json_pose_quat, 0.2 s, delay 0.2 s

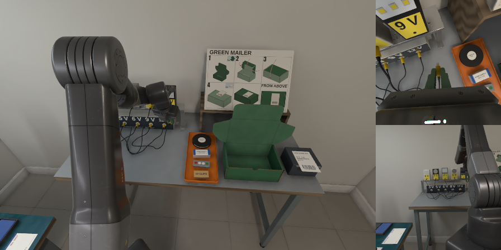R 437 -522 150, 17 -37 -91, -91 -42 0, 11. Base. Head -47 39. Camera -110 -64 696, 53 -57 -63, -73 -68 0
{"arm": {"position": [0.437, -0.522, 0.150], "rotation": [0.112, 0.823, -0.528, 0.177], "gripper": 0.011}, "base": [0.000, 0.000, 0.000], "head": [-0.816, 0.676]}

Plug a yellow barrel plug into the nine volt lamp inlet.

{"arm": {"position": [0.487, -0.550, 0.174], "rotation": [0.090, 0.881, -0.425, 0.187], "gripper": 0.000}}
